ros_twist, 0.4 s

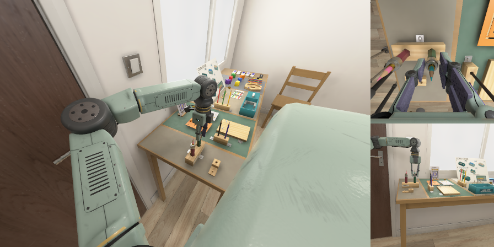R 457 -445 115, 0 0 -100, 19 -98 0, 28. Base. Camera 213 -64 552, 52 -58 -63, -75 -67 0

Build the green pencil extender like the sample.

twist: {linear: {x: 0.001, y: 0.000, z: -0.001}, angular: {x: 0.00, y: -0.01, z: 1.80}}
gripper: {position: 0.000}
cmd_vel: {linear: {x: 0.000, y: 0.000}, angular: {z: 0.000}}
